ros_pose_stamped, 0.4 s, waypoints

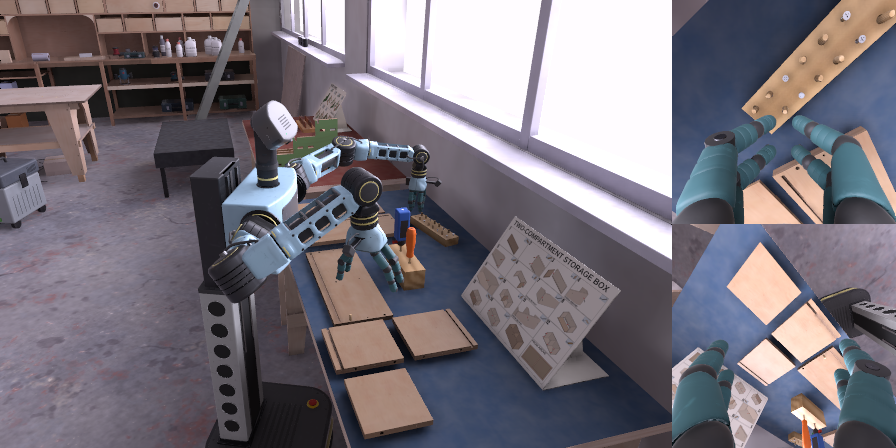R 382 -361 1154, 9 6 -99, -94 35 -7, 112, tips 19 -66 131, 19 66 131, -19 66 131, -19 -66 131. L 503 557 936, 0 1 -100, -20 -98 -1, 16, tips 18 16 131, 19 -16 131, -19 -16 131, -19 16 131. Base. Camera 446 -1306 1735, -13 89 -43, 99 14 -1
right_pose: {position: {x: 0.3816, y: -0.3613, z: 1.1544}, orientation: {x: -0.572, y: 0.818, z: -0.002, w: 0.054}}
right_gripper: {position: 0.1117}
right_thumb: {thumb_x: 0.0186, thumb_y: -0.0660, thumb_z: 0.1311}
right_index: {index_x: 0.0186, index_y: 0.0659, index_z: 0.1311}
right_middle: {middle_x: -0.0186, middle_y: 0.0659, middle_z: 0.1311}
right_ring: {ring_x: -0.0186, ring_y: -0.0659, ring_z: 0.1311}
left_pose: {position: {x: 0.5034, y: 0.5572, z: 0.9356}, orientation: {x: -0.995, y: 0.100, z: -0.001, w: 0.004}}
left_gripper: {position: 0.0157}
left_thumb: {thumb_x: 0.0185, thumb_y: 0.0160, thumb_z: 0.1314}
left_index: {index_x: 0.0186, index_y: -0.0159, index_z: 0.1314}
left_middle: {middle_x: -0.0186, middle_y: -0.0163, middle_z: 0.1308}
left_ring: {ring_x: -0.0186, ring_y: 0.0162, ring_z: 0.1313}
base: {forward: 0.0000, left: 0.0000, turn_left: 0.000}

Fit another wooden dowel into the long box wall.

right_pose: {position: {x: 0.3814, y: -0.3613, z: 1.1545}, orientation: {x: -0.572, y: 0.818, z: -0.002, w: 0.055}}
right_thumb: {thumb_x: 0.0186, thumb_y: -0.0658, thumb_z: 0.1312}
right_index: {index_x: 0.0186, index_y: 0.0657, index_z: 0.1312}
right_middle: {middle_x: -0.0186, middle_y: 0.0657, middle_z: 0.1312}
right_ring: {ring_x: -0.0186, ring_y: -0.0657, ring_z: 0.1312}
left_pose: {position: {x: 0.5022, y: 0.5561, z: 0.8960}, orientation: {x: -0.995, y: 0.100, z: -0.001, w: -0.002}}
left_gripper: {position: 0.0155}
left_middle: {middle_x: -0.0186, middle_y: -0.0156, middle_z: 0.1310}
left_ring: {ring_x: -0.0186, ring_y: 0.0162, ring_z: 0.1312}
base: {forward: -0.0001, left: 0.0001, turn_left: 0.000}
